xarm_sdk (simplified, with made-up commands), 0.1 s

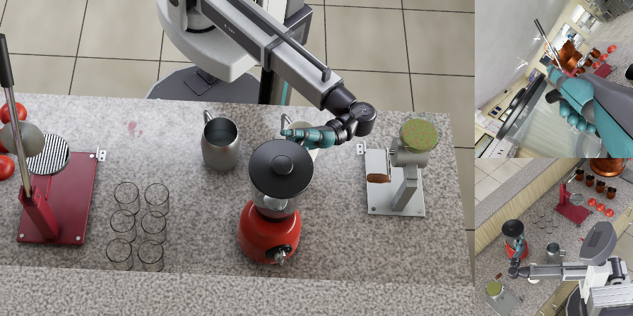R 297 640 1171, 90 43 9, 43 -90 0, 0, tips 64 96 79, 21 36 72, 5 35 73, -11 36 74, -28 41 72. Camera 903 1033 2501, -34 -33 -88, -73 68 3
arm.set_servo_cartesian([297.2, 639.5, 1171.2, -0.9, -85.1, -153.5])
arm.set_gripper_position(0)
arm.move_thumb(64.3, 96.0, 79.4)
arm.move_index(21.1, 36.5, 72.3)
arm.move_middle(5.1, 35.0, 73.5)
arm.move_ring(-11.2, 36.0, 74.1)
arm.move_little(-28.1, 41.1, 72.2)

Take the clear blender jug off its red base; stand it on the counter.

arm.set_servo_cartesian([296.9, 639.6, 1185.9, -0.4, -82.5, -154.2])
arm.move_thumb(63.4, 95.9, 79.5)
arm.move_index(21.2, 37.0, 70.5)
arm.move_middle(5.1, 36.0, 71.5)
arm.move_ring(-11.2, 36.2, 72.5)
arm.move_little(-28.1, 41.1, 71.8)
